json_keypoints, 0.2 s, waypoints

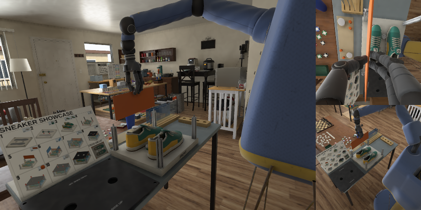R 800 -55 334, -8 -4 -100, -99 -7 8, 0, tips 0 -11 176, 15 10 178, -15 10 177. Base. Camera 54 610 476, 64 -74 -23, -76 -65 -4
{"arm": {"points": [809.9, -49.9, 453.4, 810.3, -53.9, 333.1, 790.4, -55.3, 334.7], "thumb": [0.0, -10.8, 175.8], "index": [15.2, 9.6, 177.7], "middle": [-15.2, 9.5, 177.2]}, "base": [0.0, 0.0, 0.000]}

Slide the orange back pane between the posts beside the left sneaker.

{"arm": {"points": [809.9, -50.7, 445.6, 810.7, -54.0, 325.2, 790.8, -55.4, 326.8], "thumb": [0.0, 11.0, 164.6], "index": [15.2, -7.7, 170.0], "middle": [-15.2, -6.1, 169.7]}}
